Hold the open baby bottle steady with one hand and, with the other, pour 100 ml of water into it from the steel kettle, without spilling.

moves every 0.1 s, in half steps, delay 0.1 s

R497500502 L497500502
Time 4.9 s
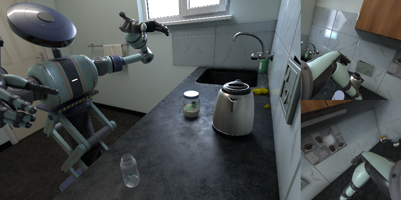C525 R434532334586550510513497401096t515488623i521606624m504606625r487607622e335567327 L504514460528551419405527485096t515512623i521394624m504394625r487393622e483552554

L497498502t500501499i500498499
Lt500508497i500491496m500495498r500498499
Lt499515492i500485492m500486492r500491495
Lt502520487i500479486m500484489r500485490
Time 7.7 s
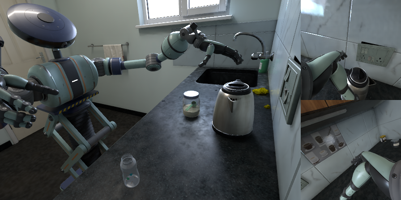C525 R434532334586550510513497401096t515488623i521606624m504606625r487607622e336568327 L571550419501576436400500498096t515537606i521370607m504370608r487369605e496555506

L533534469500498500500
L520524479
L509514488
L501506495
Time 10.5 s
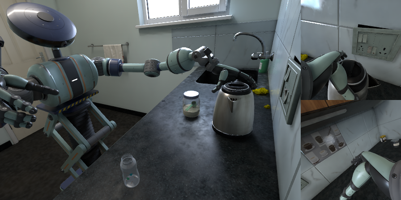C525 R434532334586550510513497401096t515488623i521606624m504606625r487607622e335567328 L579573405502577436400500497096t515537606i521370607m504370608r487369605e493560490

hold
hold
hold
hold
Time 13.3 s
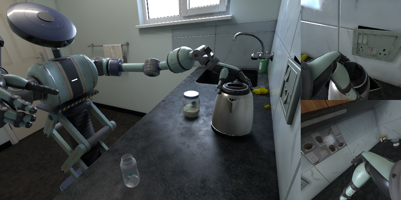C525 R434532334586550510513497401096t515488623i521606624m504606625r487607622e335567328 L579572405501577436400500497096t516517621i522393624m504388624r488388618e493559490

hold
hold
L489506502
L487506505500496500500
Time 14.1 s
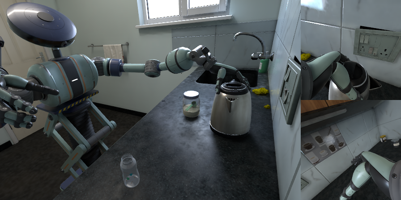C525 R434532334586550510513497401096t515488623i521606624m504606625r487607622e335567327 L577572407504576436400500493096t517515621i522392624m504387623r488388619e494561494

L473506525500488500500
L475506524500488500500
L477506523501488502500
L480506521501490502500t493491501r501502501
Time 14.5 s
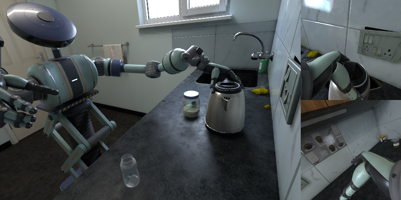C525 R434532334586550510513497401096t515488623i521606624m504606625r487607622e335567328 L573572411511576436401500483096t518516621i522393624m504388623r488389619e494566501

L484506516
L488506512500496500500
L491506508t492492501r500504501
hold
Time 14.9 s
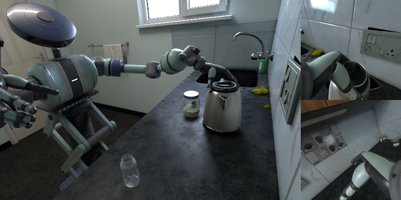C525 R434532334586550510513497401096t515488623i521606624m504606625r487607622e335567328 L571572413513576436402500480096t518515621i522393624m505388623r489389619e494567504

L493506504503500501500
hold
hold
Lt491492501i498515504r501503501
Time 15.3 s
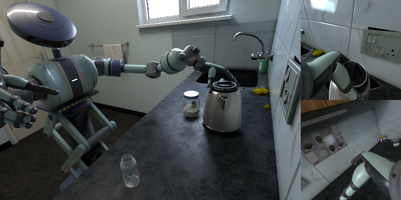C525 R434532334586550510513497401096t515488623i521606624m504606625r487607622e335567328 L571572413513576437402500480096t518515621i522393624m505388623r488389619e494567503

hold
hold
hold
Lt490492501
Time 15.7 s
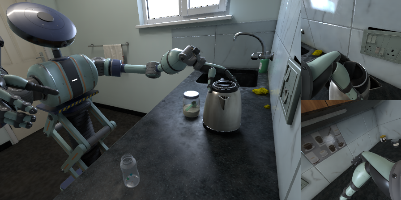C525 R434532334586550510513497401096t515488623i521606624m504606625r487607622e335567328 L571572413513576437402500480096t518515621i522393624m505388623r489389619e494567503

hold
Lt492493501i498512504m500505501
R497502502 Lt497497500i499504501m500502500r500501500
R498508501500498500500 Lt500500499i500501500m500499500r500499500
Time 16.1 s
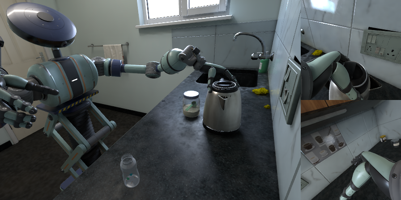C525 R434532334586550510513497401096t515488623i521606624m504606625r487607622e335567328 L571572413513576437402500479096t518516621i523392623m505388623r489389619e494566503

R503518501500496500500 Lt500501500i499500500r500499499
R504528500502494499500 Lt499501500i499497499m500499499r500498499
R504536500502492499500 Lt498501499i499499499m500499498
R507540500501492497500 Lt499502498i499498498m500497498r500497498
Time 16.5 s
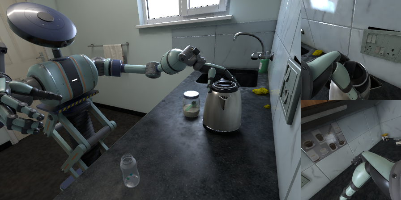C525 R435537334586550513517498401096t515488623i521606624m504606625r487607622e332569328 L571572413513577437402500480096t519518620i523389622m505386622r489387618e494567504

R509542499501492497500e498538508 L494496506t503507496i499493495m499494496r499493495
R509544499502492499500 L493488509t499510494i498489490m499493494r499492495
R509544499502492499500 L492472514t499511493i497485485m499492493r499490493
R506544499500492500500 L493456520497500499500t495511491i498488489m500491492r499491493
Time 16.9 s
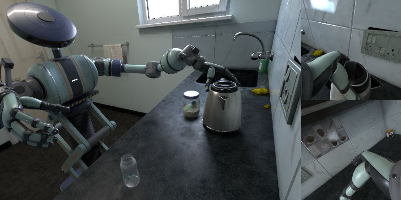C525 R439548334585549520524498403096t515488623i521606624m504606625r487607622e327575331 L570570415513577437402500480096t518528614i521380614m504378616r488378612e495566504

R506544499500490500500 L501454532488502500500t497507493i500490492m500491492r499492493
R507544500502492499500 L510460543479504501500t498504496r499494495e503494524
R510544501502492499500 L517476548472504503500t500502498i500498499
R510542501502492499500 L520488549466504502500t500501499
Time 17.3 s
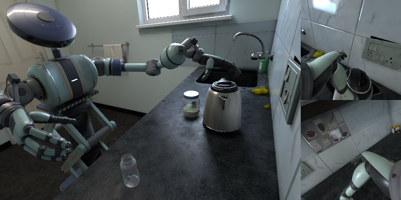C525 R442557334584548526530499405096t515488623i521606624m504606625r487607622e324581334 L572561422512568427402497482096t515536607i521370607m504369608r487369604e495565513

R509544499502492499500e513538511 L522500545465506500500
R509544499502492499500e515538510 L523504542465506500500
R509542499502490499500e514532508 L522506541465504500500
R509542499502490499500 L522508541463504501500
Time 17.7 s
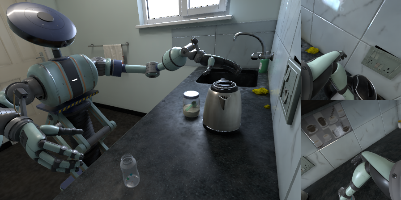C525 R445566334582548531536499407096t515488623i521606624m504606625r487607622e324586336 L577561430509549414401494486096t515536607i521370607m504369608r487369604e493571521

R508542502500492500500 L521508539466506502500
R508544502500494500500 L521512539466506502500
R508544502502494499500 L519514535463504501500
R508544502502494499500 L517520532463504501500
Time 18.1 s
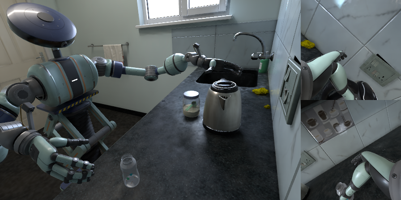C525 R448575334580548536542500409096t515488623i521606624m504606625r487607622e323590338 L582563438505525403401491493096t515536607i521370607m504369608r487369604e490578527

R508542502500496500500 L515524528465504500500
R508542502500496500500 L513528525465504500500
R507542503 L511534522465504500500
R506544506 L508542516465506500500
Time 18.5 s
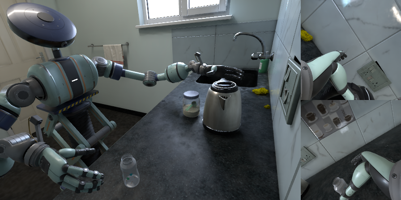C525 R450585334579547540545500411096t515488623i521606624m504606625r487607622e323594340 L586568443502499400401490498096t515536607i521370607m504369608r487369604e487588526

R506540506 L505544513468504501500
R506536506 L502542511469504500500
R503530505 L501532509474504499500
R500524504 L496526505479502501500
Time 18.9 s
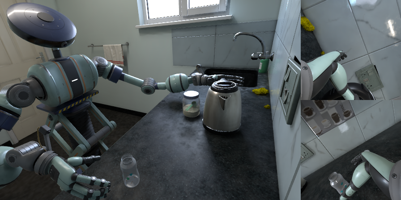C525 R452594335579547540545500411096t515488623i521606624m504606625r487607622e324600343 L588577446498476403401490505096t515536607i521370607m504369608r487369604e484597515

R499516503 L495516503487500501500
R498508501 L495510503493500500500
R497502502
R497500502 L494496506
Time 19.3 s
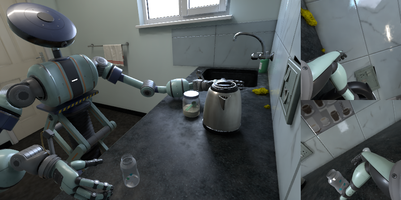C525 R453597336579548540545500411096t515488623i521606624m504606625r487607622e324602345 L588580446497467406401491506096t515536607i521370607m504369608r487369604e483599509

L494496506500500500500
hold
hold
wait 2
R494498501
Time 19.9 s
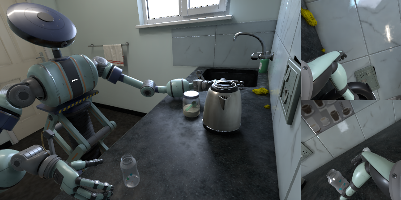C525 R453597336579547540545500411096t515488623i521606624m504606625r487607622e324602345 L589580446497467406401491507096t515536607i521370607m504369608r487369604e483599509

R492496502
hold
R496498500
hold
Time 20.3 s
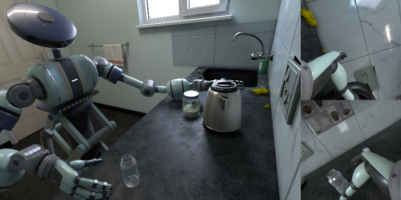C525 R452597336579547539545500411096t515488623i521606624m504606625r487607622e323602345 L589580446497467406401491507096t515536607i521370607m504369608r487369604e483599509

hold
Lt501499500
Lt523484509i501497498m500498501
Lt554454508i503493495m500491500r499497500
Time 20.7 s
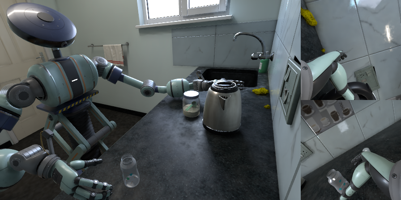C525 R453597336579547539545500411096t515488623i521606624m504606625r487607622e323602345 L589580446497467406401491507096t516535607i521370607m504369608r487369604e483599509

Lt564421493i505489492m500485498r498494499
Lt540400470i505492494m500482494r496489495
Lt493404459i503495496m500490497r496490494
Lt474439472i501497497
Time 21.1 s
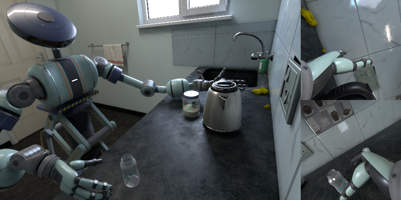C525 R453597336579547539545500411096t515488623i521606624m504606625r487607622e323602345 L589580446497467406401491507073t588442594i526359599m504350604r484359601e483599509

Lt475472488i500499499m500499500r499500500
Lt488493499i499511509m500504504r500504503
Lt498500501i498535516m501525514r501516511
Lt502504504i497551509m501551514r503538515
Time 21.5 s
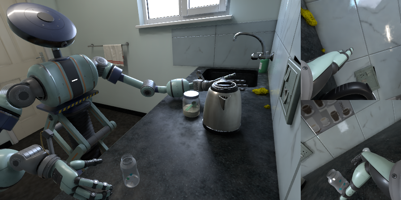C525 R453597336579547539545500411096t515488623i521606624m504606625r487607622e323602345 L589580446497467406401491507026t560399575i526364604m504351607r483359601e483599509

Lt503505504i498544499m501554504r504553507
Lt504504503i499527492m500539493r503542498
Lt503502500r501526492
Lt502501500m500507496
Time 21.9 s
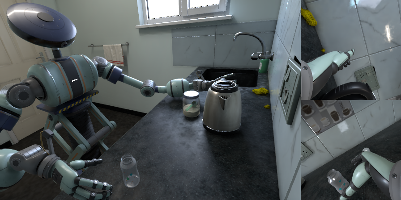C525 R453597336579547539545500411096t515488623i521606624m504606625r487607622e323602345 L589580446497467406401491507000t563403580i523417606m505412613r487415610e483599509

hold
Lt503509507
Lt501507504
Lt504508503
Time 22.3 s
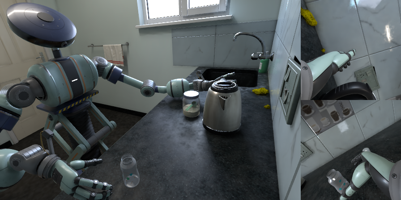C525 R453597336579547540545500411096t515488623i521606624m504606625r487607622e323602345 L589580446497467406401491507000t565408583i523419605m505416611r486422606e483599509

Lt523524505
Lt523523505
Lt520527505
Lt512530505
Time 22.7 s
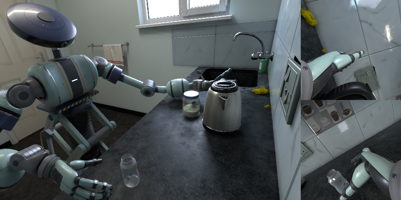C525 R453597336579547539545500411096t515488623i521606624m504606625r487607622e323602345 L589580446497467406401491507000t587430588i523419605m505416611r486422606e483599509

Lt509530505
Lt507529502
Lt503529501
Lt500528501
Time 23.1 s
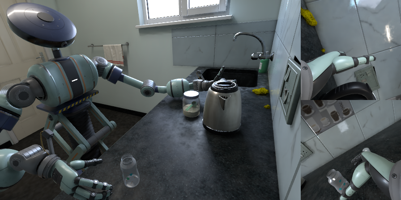C525 R453597336579547539545500411096t515488623i521606624m504606625r487607622e323602345 L589580446497467406401491507033t598466593i523419605m505416611r486422606e483599509

Lt501525498
Lt501523495
R497500502t500502501i500498501m500498500r500498500 Lt498524495
R500502504t500505501i500495501m500494500r500494500 Lt495526494
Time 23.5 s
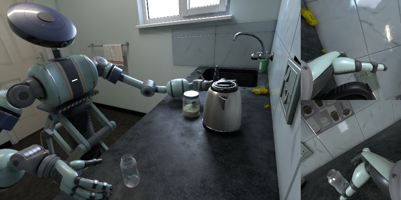C525 R453597336579547539545500411096t515488623i521606624m504606625r487607622e323602345 L589580446497467406401491507065t599497591i523419605m505416611r486422606e483599509

R505504509t500509501i500491501m500491500r500491500 Lt496521494
R513506511i500490500m500490500r500490500 Lt496513497
R521512515499500498500t500506500i500495500m500495500r500495500 Lt494507502
R526516520t500505500i500496500m500495500r500495500 Lt490505508
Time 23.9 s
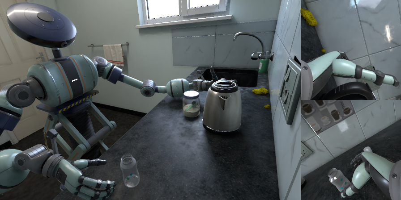C525 R456599338579547540545500411082t515498624i521594625m504595625r488595622e327605346 L589580446497467406401491507090t592522587i523419605m505416611r486422606e483599509

R528516520t500502500i500499500m500499500 Lt486505510
R528516520t500508501i500494500m500497500r500497500 Lt485505509
R528516520t500502500i500499500 Lt486506506
R527516519t500505500i500498500 Lt484504508
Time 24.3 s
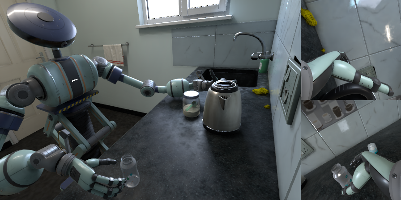C525 R462603342579547540545500411073t515503625i521590625m504593625r488592622e333610348 L589580446497467406401491507094t577527598i523419605m505416611r486422606e483599509

R524514513t500498500i500501500m500499500 Lt480503509
R519512512t500498500i500501500 Lt480503508
R513508511 Lt482502506
R509504507 Lt481501505
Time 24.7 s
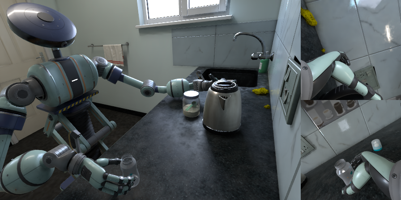C525 R467606345579547539545500411074t515503625i521591625m504592625r488592622e339614350 L589580446497467406401491507096t553530609i523419605m505416611r486422606e483599509

R505504504 Lt484500504
Lt485500503
Lt485500502
hold
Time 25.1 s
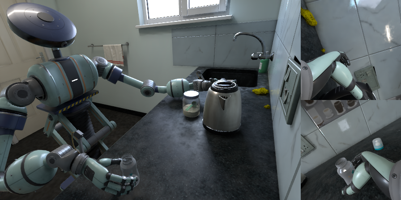C525 R469607345579547539545500411074t515502625i521591625m504592625r488592622e341615351 L589580446497467406401491507096t533529615i523419605m505416611r486422606e483599509

hold
hold
hold
hold
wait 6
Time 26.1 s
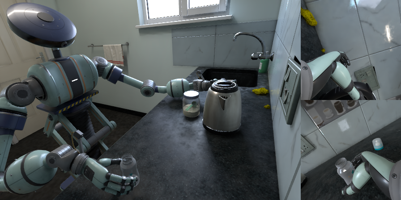C525 R468607345579547539545500411074t515502625i521591625m504592625r488592622e341615351 L589580446497467406401491507095t524527617i523419605m505416611r486422606e483599509

hold
hold
hold
hold
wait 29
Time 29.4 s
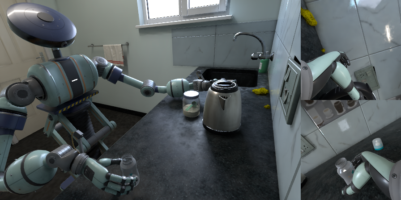C525 R468607345579547539545500411074t515502625i521591625m504592625r488592622e341615351 L589580446497467406401491507096t524529616i523419605m505416611r486422606e483599509

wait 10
Ri500499500m500498500r500498500 L490496499
Rt500504500i500495500m500495500r500495500 L487496494
Rt500507500i500492500m500492500r500492500 L484496484
Rt500510500i500490500m500490500r500490500 L479496477
Rt500510500i500489500m500489500r500489500 L476496468
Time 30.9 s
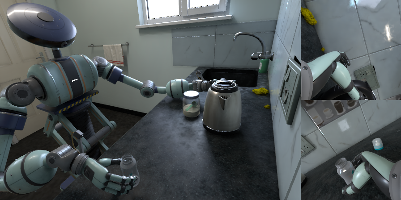C525 R468607345579547539545500411066t515506625i521587625m504587625r488587622e341615351 L587580444497467406401491507096t524529616i523419605m505416611r486422606e482600508

Rt500509500i500495500m500495500r500495500 L476496463
Rt500503500i500496500m500496500r500496500 L478496464
Rt500503500 L479496466
Ri500497500r500496500 L484496473
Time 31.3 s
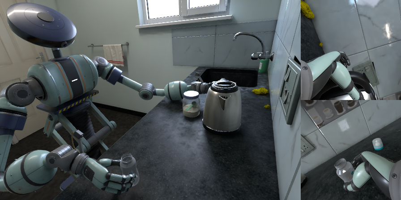C525 R468607345579547539545500411047t515515625i521577626m504577625r488577622e341615351 L583580435497467406401491507096t524529616i523419605m505416611r486422606e480603505

Rt500511498i500493499m500496499r500495500 L486496480
Rt501516497i500491498m500495499 L490496487
Rt501512498i500493499m500496499 L492496495
Rt500510498i500493499m500495499 L493494500
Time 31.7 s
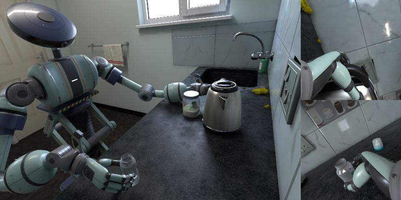C525 R468607345579547539545500411043t515517624i521575625m504576625r488573622e341615351 L582580430497467406401491507096t524529616i523419605m505416611r486422606e479604503

Rt500507499i500494499m500496499 L495496503
Rt500505500i500495500m500497500
Rt500504500i500497500
Rt500504500i500498500m500498500
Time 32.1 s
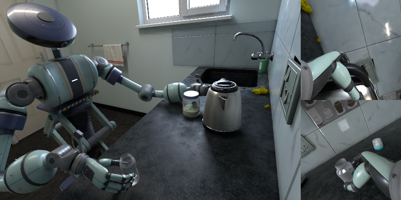C525 R468607345579547539545500411044t515516624i521575625m504575625r488573622e341615351 L582580430497467406401491507096t524529616i523419605m505416611r486422606e479604503

Rt500503500i500499500m500499500
hold
Rt500503500
Rt500502500
Li500505503m499505503r499505503
Li501505503m498505503
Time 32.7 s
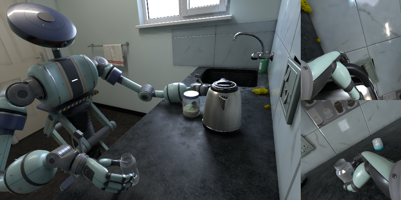C525 R468607345579547539545500411045t515515625i521575626m504575626r488573622e341615351 L582580430497467406401491507096t524529616i523419605m505416611r486422606e479604503

Li501509497m499509498r500510497
Li501509497m501510496r501510496
Li500509496m501510496r501509496
Li499508496m501509495r501509495
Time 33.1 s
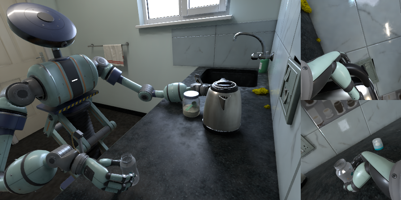C525 R468607345579547539545500411045t515515625i521575626m504575626r488572622e341615351 L582580430497467406401491507085t524529616i524430604m504427610r486434605e479604503

Li499508495m500509495r501508495
Ri500499500 Li499508495m500508495r501508495
Li499507495m500508494r501507494
Li499507494m500508494r501507494
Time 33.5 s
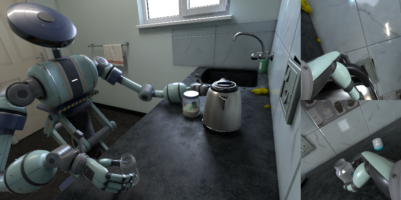C525 R468607345579547539545500411045t515515625i521575626m504575626r488572622e341615351 L582580430497467406401491507076t524529616i523439599m505437605r487443600e479604503

Li499506494m500507494r501507494
Li499506494m500506493r501506493
Li499505494m501506493r501506493
Li499505494m500506493r501505493
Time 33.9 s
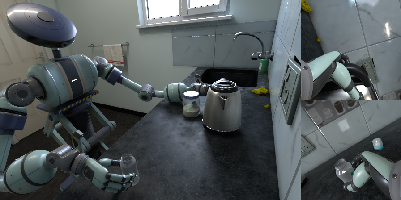C525 R468607345579547539545500411045t515515625i521575626m504575626r488572622e341615351 L582580430496467406401491507067t524529616i522447592m505447595r489452590e479604503

Li500505494m500505493r500504493
Li500505494m500504493r500504493
Li500504493m500504493r500503493
Li500504493m500503493r501503493
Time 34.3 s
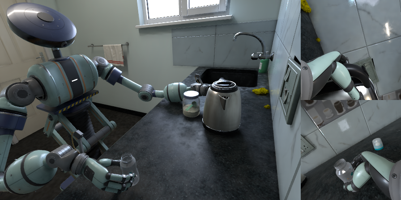C525 R468607345579547539545500411045t515515625i521575626m504575626r488572622e341615351 L582580429496467406401491507062t524529616i522451587m505453587r489457582e479604503

Li500503495m500503493r501502493
Lm500502493r500502493
Lt500502498m500502493r500502493
Lt500504497m500502493r500501493
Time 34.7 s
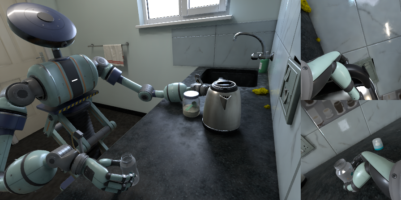C525 R468607345579547539545500411045t515515625i521575626m504575626r488572622e341615351 L582580429496467406401491507059t524529616i522454584m505457578r490461573e479604503

Lt499504497m500501493r500501493
Lt495502498m501501493r500500493
Lt495499500m501501493r500500493
L496498509500498500500t496497502m501501493r500500493
